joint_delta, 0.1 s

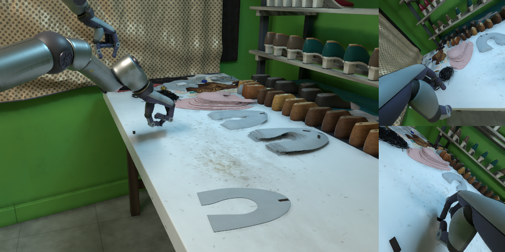R joints -42 88 48 -59 36 70, 619 265 22, 0 0 -100, 97 22 0, 0, tips 17 41 113, 24 59 115, 5 32 82, -11 28 72. L joints 27 18 94 -31 24 15, 501 577 238, 0 0 -100, -91 -41 0, 18, tips 16 -23 137, 25 -79 138, 5 -36 99, -11 -31 88. Camera 294 -839 435, 34 88 -33, 93 -36 0

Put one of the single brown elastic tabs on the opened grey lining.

R533422635414459577501t500502499i500496498m500500500r500500500 L500500500499500500501t500500500i500500500m500500500r500500500
